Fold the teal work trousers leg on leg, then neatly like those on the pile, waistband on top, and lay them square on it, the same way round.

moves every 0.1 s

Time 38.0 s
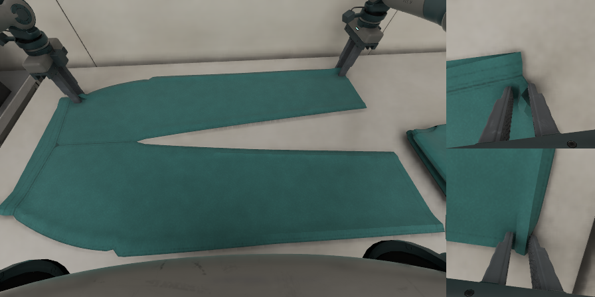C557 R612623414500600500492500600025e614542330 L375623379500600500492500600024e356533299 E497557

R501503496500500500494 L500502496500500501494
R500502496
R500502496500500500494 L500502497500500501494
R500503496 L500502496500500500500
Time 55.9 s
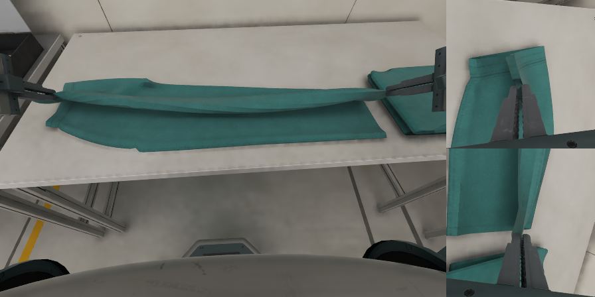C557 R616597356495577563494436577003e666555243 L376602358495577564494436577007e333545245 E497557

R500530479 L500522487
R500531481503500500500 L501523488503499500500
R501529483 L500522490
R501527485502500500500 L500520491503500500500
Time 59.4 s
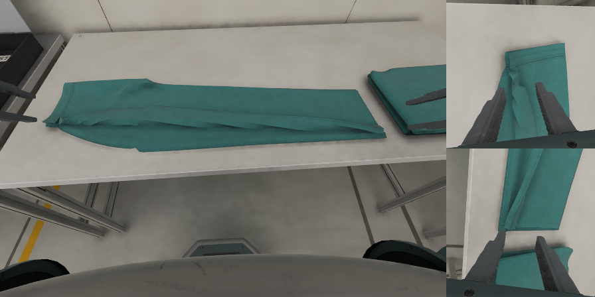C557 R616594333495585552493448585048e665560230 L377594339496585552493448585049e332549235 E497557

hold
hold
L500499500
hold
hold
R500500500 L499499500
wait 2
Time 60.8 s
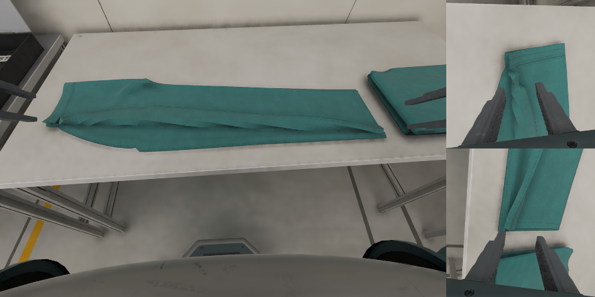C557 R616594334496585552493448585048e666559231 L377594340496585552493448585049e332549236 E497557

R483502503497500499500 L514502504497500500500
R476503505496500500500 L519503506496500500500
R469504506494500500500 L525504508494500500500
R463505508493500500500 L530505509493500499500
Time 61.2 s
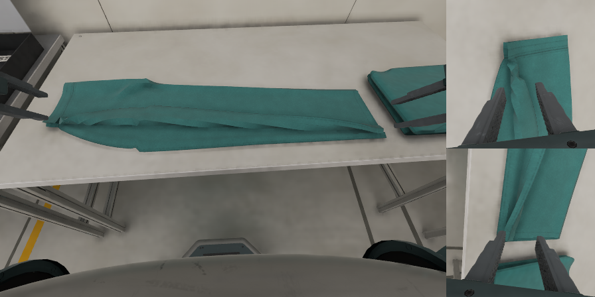C557 R608595336496588548493452588048e666554240 L384595342496588547493452588049e332544244 E497557

R458506509492500500500 L535506511492500499500
R454507510491500499497 L538506511491500499497
R452506510491500499500 L539506512491500499497
R452506510491499499500e482469569 L540506512491500499500
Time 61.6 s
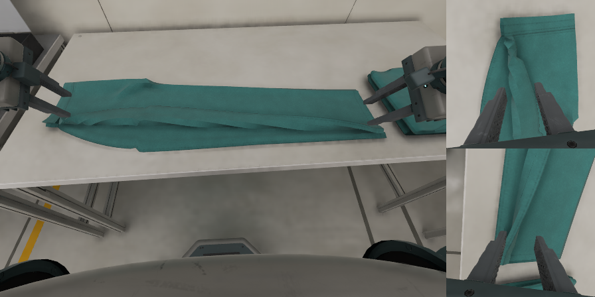C557 R593598339498592538493462592045e664544261 L396597346497592538493462592046e336537260 E497557

R452506510491499500500e478470566 L539506512491500499500
R452506509491500500500e473469565 L540506511491500499500
R452506509491500500500 L539506511491500499500
R452506509491500500497 L539506512492500499497
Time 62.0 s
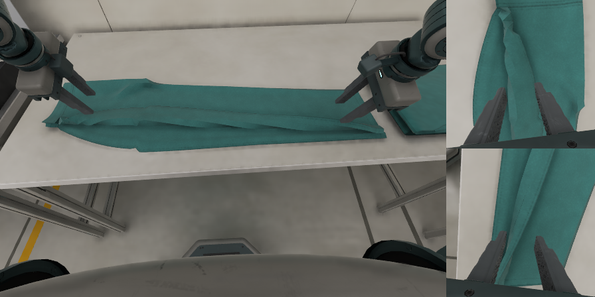C557 R577600342498596528492472596045e656534282 L409600350497596528492472596043e343531277 E497557

R452506510492500500497 L539506512492501499500e529485547
R452506510492500500500 L540506512492501499500e531486546
R452506509491500500500 L540506512491500499500
R452506509491499500500 L540506512491500499500
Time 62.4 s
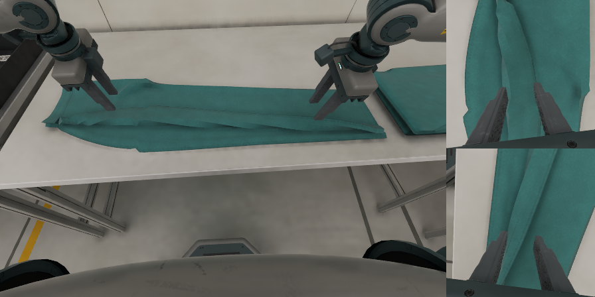C557 R561602346499598518493482598042e643528301 L422602354498598518492482598043e353526292 E497557

R452505510491499500500e454489548 L539506512491500499500
R453506510492500499500 L539506512492500499500
R454505509492500499500 L538505511492500499500
R456505508492500500500 L536505510492500499500
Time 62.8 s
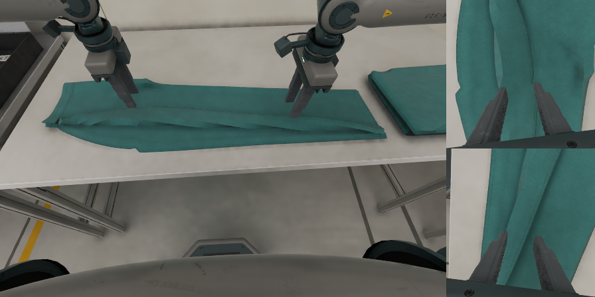C557 R546604349500600508492492599042e628525317 L435604358499600508492492599043e364525305 E497557

R461504507493500500500 L532504509493500499500
R468503507494500500497 L527503508494500499497
R475502505496500500500 L521502506496500499500
R482501503 L515501503497500499500
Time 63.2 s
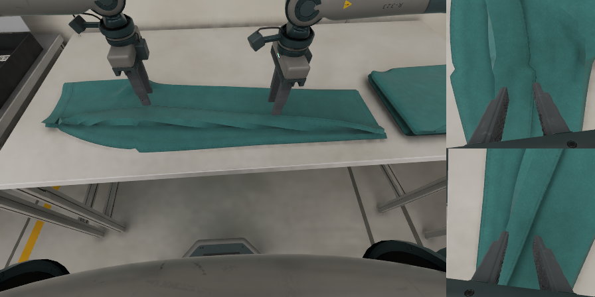C557 R535606351501600501492499600039e616525326 L444606361499600501492499600040e373526313 E497557

R489500501499500501500 L509500502
hold
hold
hold
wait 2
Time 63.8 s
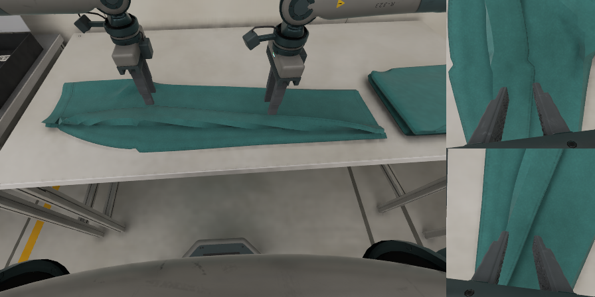C557 R533606352500600500492500600039e614525327 L445606362500600500492500600040e375526315 E497557

hold
hold
hold
L500499498
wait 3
R500502500 L500501501
R500505502 L500504504
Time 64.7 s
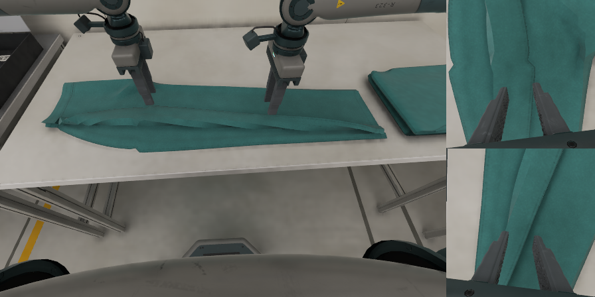C557 R533606352500600500492500600039e614525327 L445606362500600500492500600040e375526315 E497557

R500510505e494504504 L500509508
R500513507 L500512511
R500516506 L500515510e507507507
R500516504 L500516507
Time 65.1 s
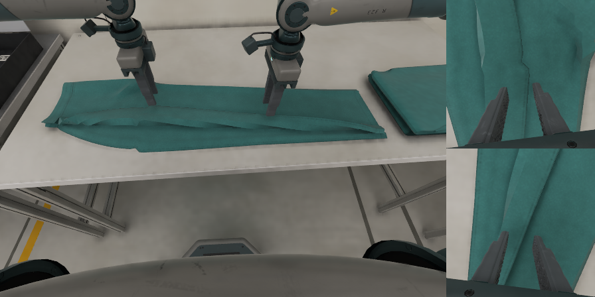C557 R533611354500600500492500600039e613527328 L445611365500600500492500600040e377528317 E497557

R500517501 L500517504
R500517500 L500518502
R500518500 L499519500
R500518500 L500519499
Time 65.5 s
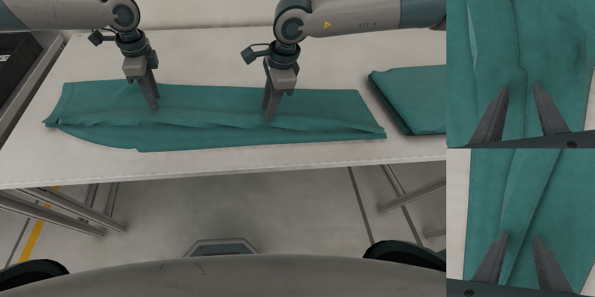C557 R533617355500600500492500600039e613530329 L445617366500600500492500600040e377531318 E497557

R500514500 L500516499
R500511499 L500512499
L500507499
hold
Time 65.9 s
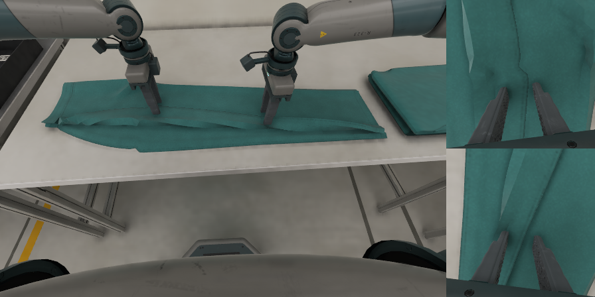C557 R533621355500600500492500600039e612533330 L445621366500600500492500600040e377534319 E497557

hold
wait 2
R500500498500500500497 L500499498500500500497
R500500497 L500499497
R500500495500500500497 L500499495500500500497
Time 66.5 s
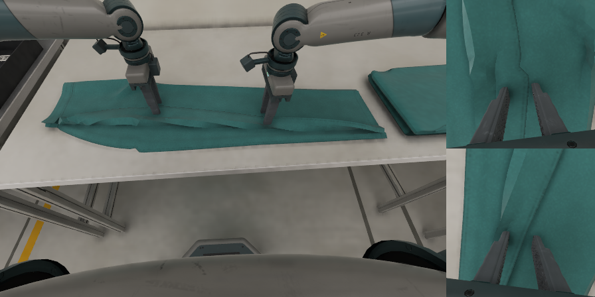C557 R533621355500600500492500600036e612533330 L445621366500600500492500600037e377534319 E497557

R501499495 L500499495
R501499494500500500497 L500499495500500500497
R501499495 L500500495
R500500495500500500497 L501500495500500500497
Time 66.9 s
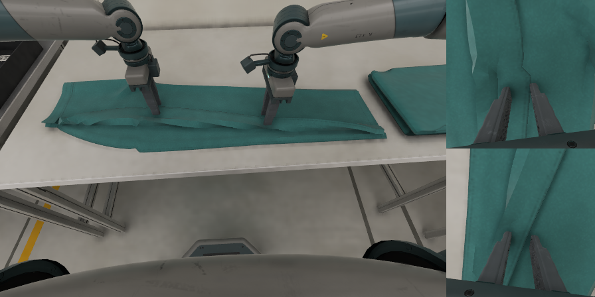C557 R534621353500600500492500600030e613533329 L445621364500600500492500600031e377534318 E497557

R500500495 L501500495
R500500495500500500497 L501499495500500500497
R500499495 L500499494
R500499495500500500497 L500499494501500500497
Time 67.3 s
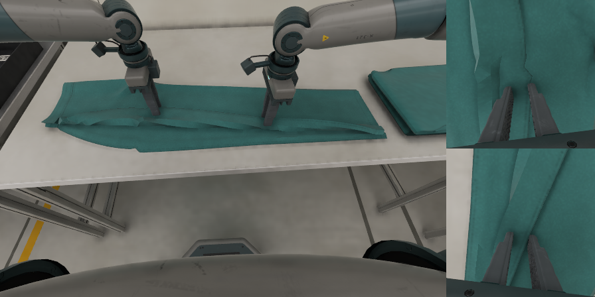C557 R534621352500600500492500600024e613533329 L445621363500600500492500600025e376534318 E497557

R500499495 L500500495
R500499496500500500497 L500500496500500500497
hold
R500500498500500500497 L500499498500500500497
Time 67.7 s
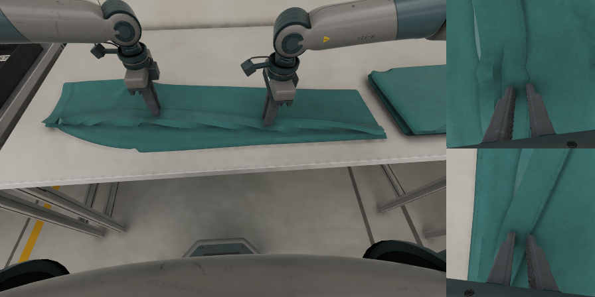C557 R533621351500600500492500600018e613533329 L445621362500600500492500600019e375534317 E497557

hold
R500500499500500500497 L500499499500500500497
hold
R500499499500500500497 L501499499500500500497
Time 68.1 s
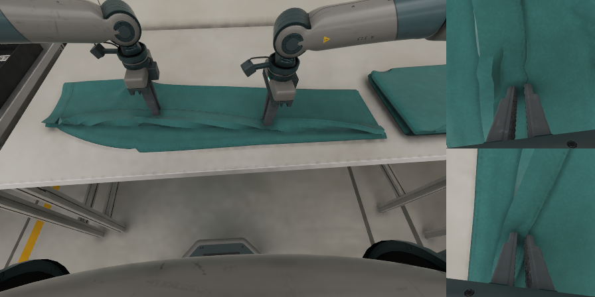C557 R533621351500600500492500600012e613533329 L445621362500600500492500600013e375534317 E497557

R500499499 L501499499
R500499499500500500497 L501499499500500500497
hold
R500500499500500500497 L500499499500500500497
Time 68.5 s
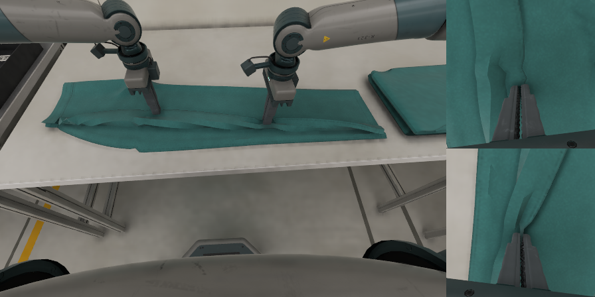C557 R533621351500600500492500600003e613533329 L446621362500600500492500600005e376534317 E497557

hold
hold
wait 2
R501500500500500500506
L500497500500500500510
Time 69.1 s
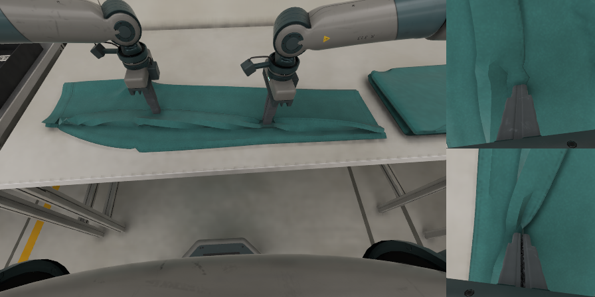C557 R533621351500600500492500600002e613533329 L445621362500600500492500600000e375534317 E497557

L500492500
R500500499 L500489500500500500536
L500489500
L500493501
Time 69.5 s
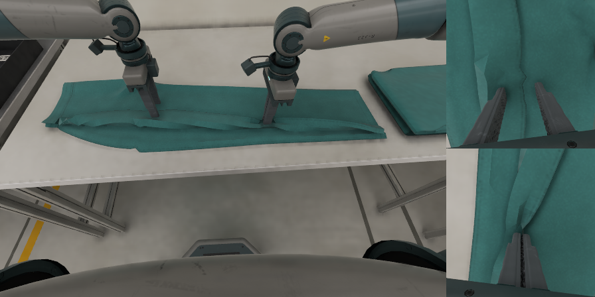C557 R534621351500600500492500600002e614533329 L445619362500600500492500600047e375533317 E497557

hold
L500502500
L500506499e502502502
L500508499e502502502
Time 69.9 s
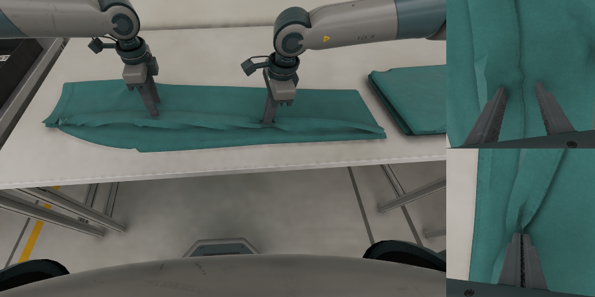C557 R534621351500600500492500600002e613533329 L445619362500600500492500600047e376533317 E497557

L500509499
L500507499
hold
hold
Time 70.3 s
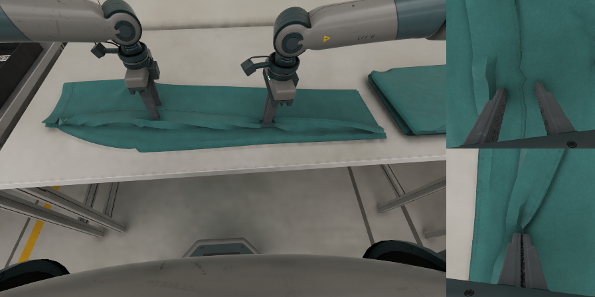C557 R534621351500600500492500600002e613533329 L445622362500600500492500600047e376533318 E497557

L500499499500500500497
L500499499500500500496
hold
L500500500501500500503
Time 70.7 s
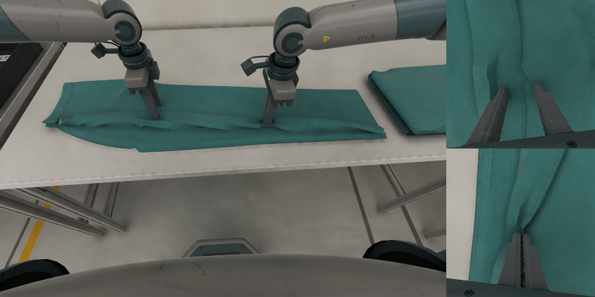C557 R533621351500600500492500600002e613533329 L445622362500600500492500600043e376533318 E497557

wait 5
L500500499
L500501499
hold
hold
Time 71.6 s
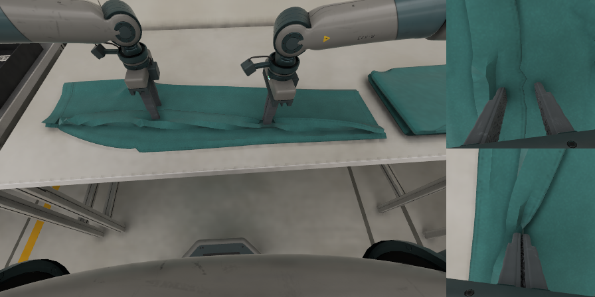C557 R533621351500600500492500600002e613533329 L445622362500600500492500600046e376533318 E497557

hold
L500501499
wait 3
L500501498500500500497
L500501497
L500501496500500500497
L500501496500500500497
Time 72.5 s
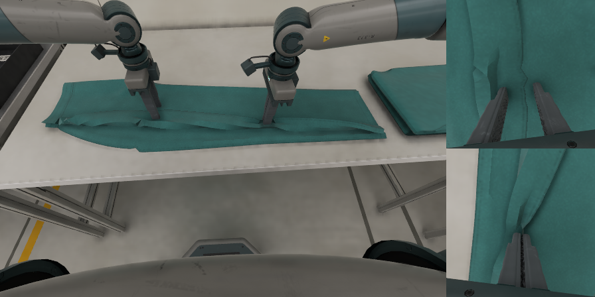C557 R533621351500600500492500600002e613533329 L445622362500600500492500600041e376534317 E497557

L500501495500500500497
L500501495500500500497
L500501495500500501497
L500501495500500501497
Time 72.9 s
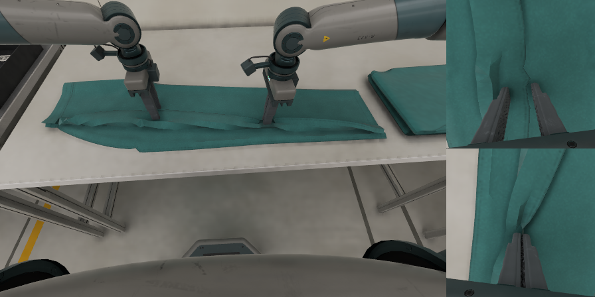C557 R533621351500600500492500600002e613533329 L445622361500600500492500600035e375534317 E497557

L500501495500501500497
L500501495500501500497
L500501495500500500497
L500501494500500500497
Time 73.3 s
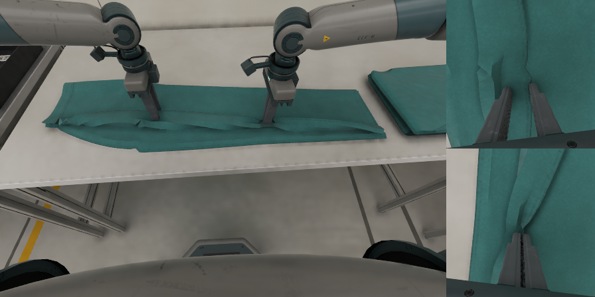C557 R533621351500600500492500600002e613533329 L446622360500600500492500600029e375534317 E497557

L500501494500500500497
L500501494500500500497
L500501495500500500497
L500501497500500500497
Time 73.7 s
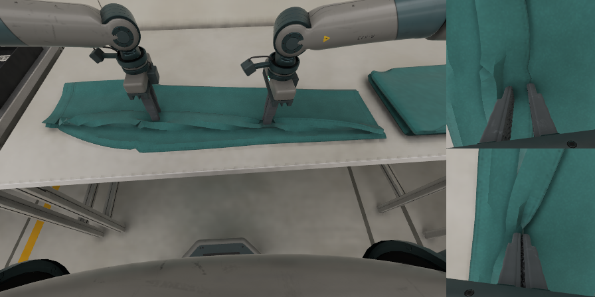C557 R533621351500600500492500600002e613533329 L446622358500600500492500600023e374533317 E497557

L500501498500500500497
L500501499500500500497
L500502499500500500497
L499501499500500501497
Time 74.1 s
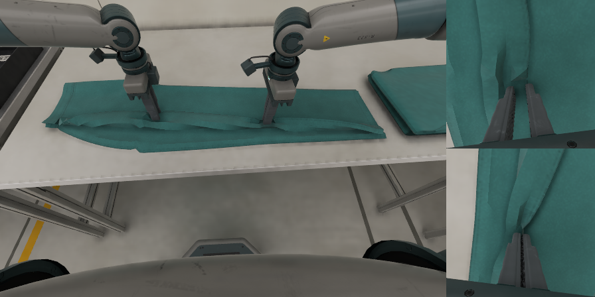C557 R533621351500600500492500600002e613533329 L446622358500600500492500600018e374534316 E497557

L499501499500500501497
L499501499500500501497
L499502499500500500497
L499502499500500500497
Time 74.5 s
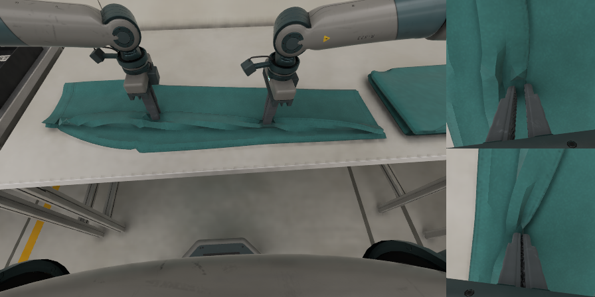C557 R533621351500600500492500600002e613533329 L446622358500600500492500600014e374533317 E497557

L499502499500500500497
L499501499500500500497
hold
L499501499500500500497
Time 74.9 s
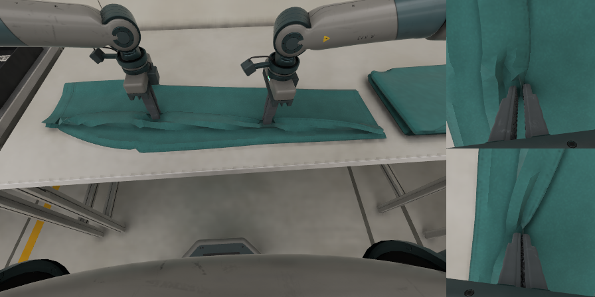C557 R533621351500600500492500600002e613533329 L446622358500600500492500600010e374534317 E497557

hold
R500499499 L499499499500500500497
R500496499 L499495498
R500493498 L499490497
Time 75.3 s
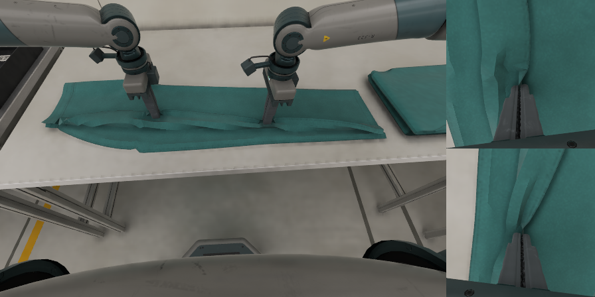C557 R533620351500600500492500600002e613533329 L446622358500600500492500600003e374533316 E497557

R500490497 L500485495
R501488495 L500480491
R501487493 L500478487501500501506
R501487490e499490498 L499478483
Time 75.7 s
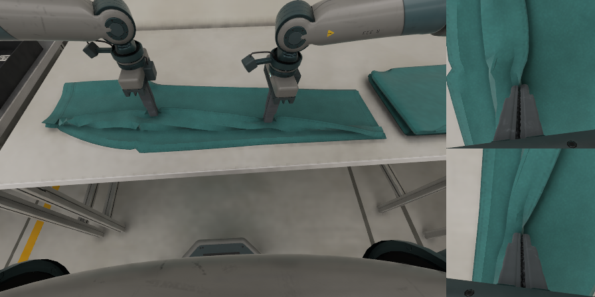C557 R534617349500600500492500600002e614531328 L446616356500600500492500600003e373531315 E497557

R500489488 L499481480
R500492487502500500500 L499487478
R500496487503500500500 L500493476
R500498487505500500500 L500497474
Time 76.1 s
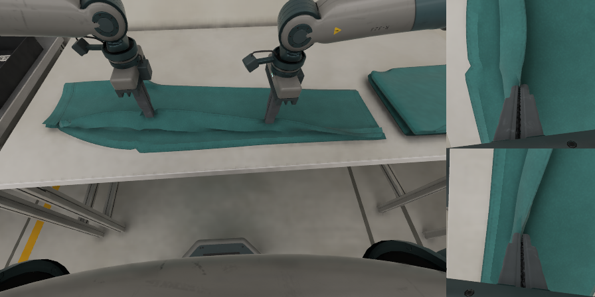C557 R534614346500600502492498600002e615528327 L445612349500600501492499600003e370528312 E497557

R500499487506500500500 L500499473
R500499487507500501500 L500500473e494498494
R500500487507500501500 L500502473e496497495
R500502487507500501500 L500506475
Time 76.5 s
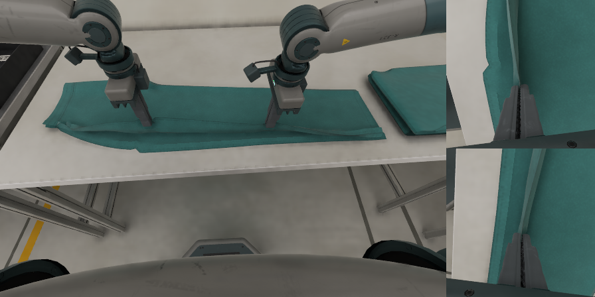C557 R534614342499600509492491599002e616528326 L445612340500600501492499600003e368527310 E497557

R500505488507500500500 L501509477499500500500e499496498
R500506490506500500500 L502512481e509472499
R500506492505500500500 L502512485e522445499
R500505494504500500500 L501511488e532433499
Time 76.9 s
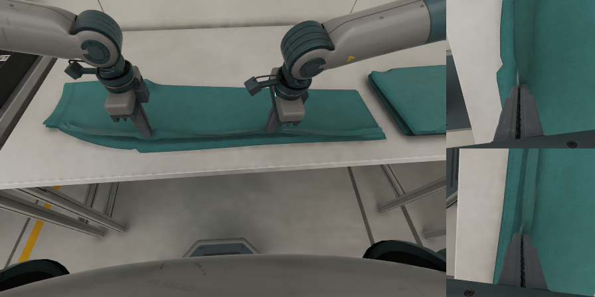C557 R534616339499599516492484598002e617528326 L446616334500600500492500600003e370520309 E497557

R501505495504500501500 L500508491e534440499
R500503496 L499506493e528457500
Le517476500
R499500498501500500500
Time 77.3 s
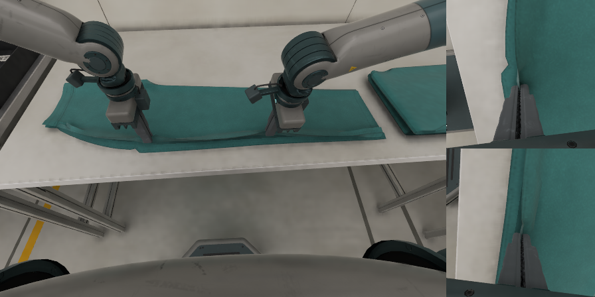C557 R533618338498598520492480598002e616529327 L446618332500600500492500600003e379503309 E497557

hold
hold
hold
L500499499
hold
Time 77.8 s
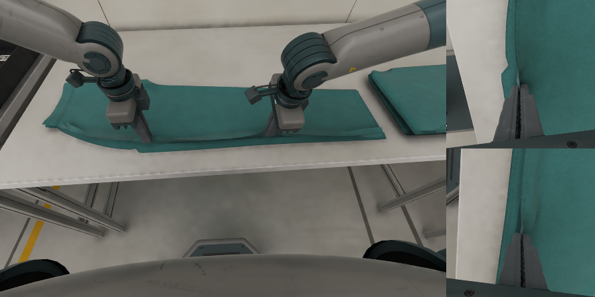C557 R533618337498598520492480598002e616529327 L446618332500600500492500600003e380502308 E497557

R500499499500500500514 L500499499500500500513
hold
R500498499500500500530 L500498499500500500516
R501497498 L500497498
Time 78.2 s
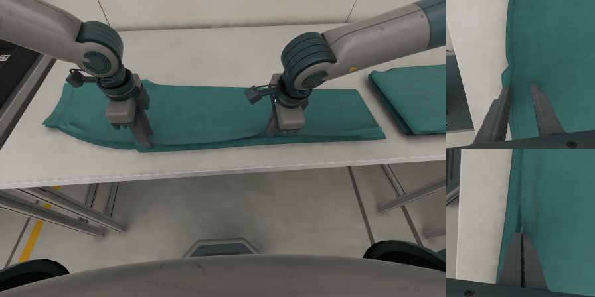C557 R533617337498598520492480598007e616529327 L445618332500600500492500600032e380502308 E497557

R501496497500500500540 L500495497500500500512
R501494495500500500522 L500494496
R500491494500500500506 L500491496500500500504
R500487494 L500487497e494500496
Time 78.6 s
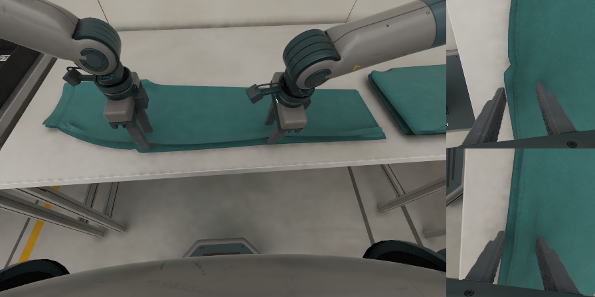C557 R533615336498598520492480598048e616528326 L445616331500600500492500600048e379501307 E497557

R500482496 L500483498e489506495
R500477498498500499500 L500477500500502500500
R500474499495500499500 L500474501500505500500
R502476501494500499500 L501476502500507500500
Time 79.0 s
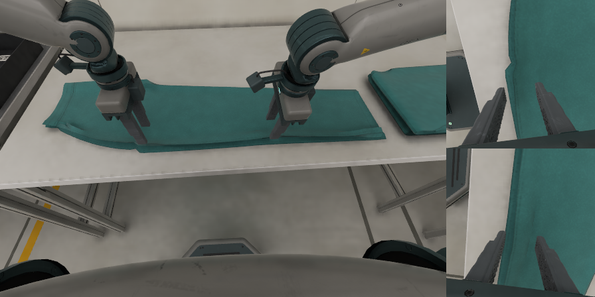C557 R534608336499599517492483598048e617524325 L446609331500600500495500600048e376501305 E497557

R504482503e505490494 L503482501500508500500
R508484508496500500500e508492492 L505484502500511500500
R512484512497500500500e511493490 L507483504500515500500
R514481515496500500500 L508481505500518500500
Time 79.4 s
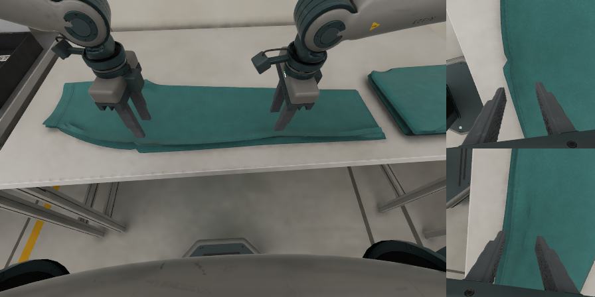C557 R536603339499599512492488599048e619521322 L447603332500600500509500600048e376499303 E497557

R516480515496500500500 L509480505500519500500
R516479515496500500500 L509480505500519500500
R516479515496500499500 L509479505500519500500
R515479516496500499500 L509479506500520500500
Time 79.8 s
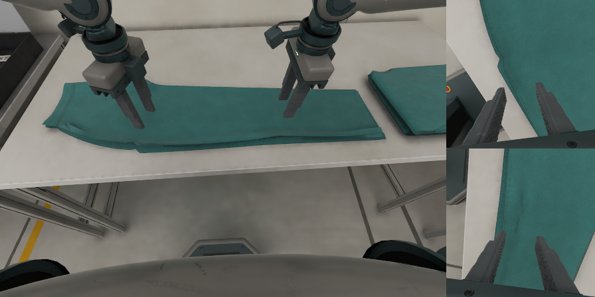C557 R541596344499600507492493599048e623519319 L450597334500600500530500595048e377498303 E497557

R515479516495500499500 L509479505500520500500
R515479516495500500500 L508480506500520500500
R516480515496500500500 L508480505500519500500
R513483512497500500500 L507483504500516500500
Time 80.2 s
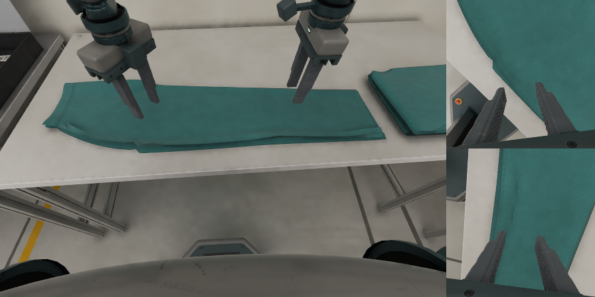C557 R547590349499600502492498600048e625518316 L453590336500600500551500586048e379497304 E497557

R510487509498500499500 L506487503500512500500
R505492505
L501496500
hold
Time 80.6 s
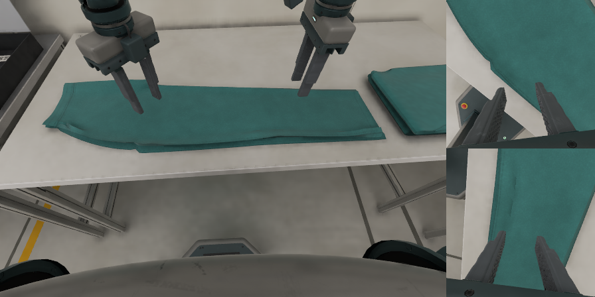C557 R548587351500600500492500600048e626518316 L454588337500600500558500582048e379496304 E497557

hold
hold
R500499499
B500498500
B501491500
